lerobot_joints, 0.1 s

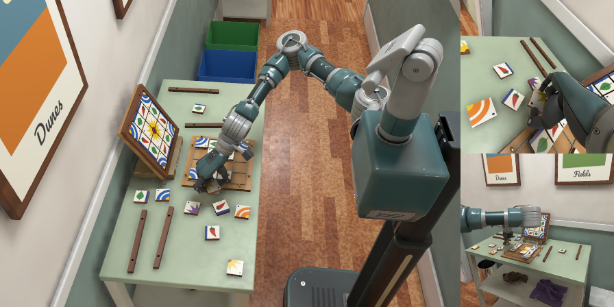R joints 87 56 -108 117 60 -38 44, 492 -86 53, -7 13 -99, 84 54 1, 25, tips 17 20 107, 16 74 107, 6 45 63, -11 43 56, -22 42 51. Torso joints 708. Base. Camera 357 698 1105, 7 -67 -74, -100 -10 0
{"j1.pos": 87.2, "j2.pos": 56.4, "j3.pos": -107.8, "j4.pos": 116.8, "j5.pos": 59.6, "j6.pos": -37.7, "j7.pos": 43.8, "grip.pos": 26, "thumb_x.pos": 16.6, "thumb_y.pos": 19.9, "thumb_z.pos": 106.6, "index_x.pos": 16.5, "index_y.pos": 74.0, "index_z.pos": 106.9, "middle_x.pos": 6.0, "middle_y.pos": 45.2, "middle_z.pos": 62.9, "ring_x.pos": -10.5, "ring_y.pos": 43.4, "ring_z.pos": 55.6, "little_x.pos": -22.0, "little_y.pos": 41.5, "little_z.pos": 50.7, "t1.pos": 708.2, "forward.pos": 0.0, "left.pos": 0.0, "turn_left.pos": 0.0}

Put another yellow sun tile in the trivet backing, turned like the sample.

{"j1.pos": 86.5, "j2.pos": 63.0, "j3.pos": -107.6, "j4.pos": 120.6, "j5.pos": 53.8, "j6.pos": -40.8, "j7.pos": 52.1, "grip.pos": 10, "thumb_x.pos": 16.5, "thumb_y.pos": 29.8, "thumb_z.pos": 104.2, "index_x.pos": 17.7, "index_y.pos": 64.1, "index_z.pos": 103.9, "middle_x.pos": 6.0, "middle_y.pos": 44.4, "middle_z.pos": 62.5, "ring_x.pos": -10.8, "ring_y.pos": 43.7, "ring_z.pos": 55.4, "little_x.pos": -21.6, "little_y.pos": 41.5, "little_z.pos": 50.6, "t1.pos": 706.3, "forward.pos": 0.0, "left.pos": 0.0, "turn_left.pos": 0.0}
